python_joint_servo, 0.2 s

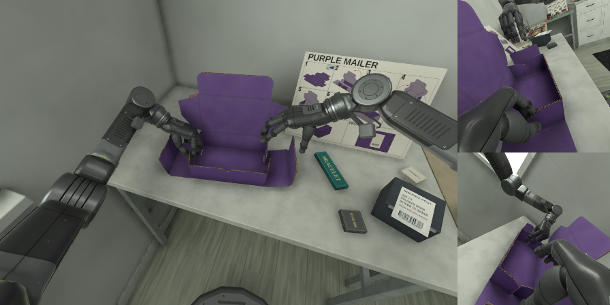R joints 78 48 -70 91 118 -61 -52, 499 -127 152, 3 26 -97, 10 96 26, 96, tips 15 -11 123, 21 105 125, 4 105 126, -13 100 123, -28 95 107. L joints 59 22 -31 56 86 -98 -59, 533 155 47, -27 -15 -95, -12 98 -13, 0, tips 15 -42 124, 24 -54 126, 5 -54 124, -10 -42 55, -22 -42 50. Torso joints 257. Base. Head 3 44. Camera 107 3 545, 67 4 -74, 5 -100 0
right.servo_j([1.364, 0.845, -1.230, 1.583, 2.066, -1.069, -0.907])
right.gripper.move(0.096)
right.move_thumb(0.015, -0.011, 0.123)
right.move_index(0.021, 0.105, 0.125)
right.move_middle(0.004, 0.105, 0.126)
right.move_ring(-0.013, 0.100, 0.123)
right.move_little(-0.028, 0.095, 0.107)
left.servo_j([1.027, 0.382, -0.539, 0.983, 1.493, -1.707, -1.029])
left.gripper.move(0.000)
left.move_thumb(0.015, -0.042, 0.124)
left.move_index(0.024, -0.054, 0.126)
left.move_middle(0.005, -0.054, 0.124)
left.move_ring(-0.010, -0.042, 0.055)
left.move_little(-0.022, -0.042, 0.050)
torso.move(0.257)
base.move(0.000, 0.000, 0.000)
head.move(0.052, 0.768)

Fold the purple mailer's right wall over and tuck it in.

right.servo_j([1.365, 0.843, -1.230, 1.579, 2.067, -1.070, -0.908])
right.move_thumb(0.015, -0.012, 0.123)
right.move_index(0.021, 0.105, 0.124)
right.move_middle(0.004, 0.107, 0.125)
right.move_ring(-0.012, 0.107, 0.121)
right.move_little(-0.028, 0.104, 0.103)
left.servo_j([1.030, 0.372, -0.549, 0.950, 1.485, -1.709, -1.037])
left.move_thumb(0.019, -0.075, 0.105)
left.move_index(0.019, -0.033, 0.117)
left.move_middle(0.005, -0.038, 0.115)
left.move_ring(-0.010, -0.043, 0.056)
left.move_little(-0.021, -0.042, 0.051)
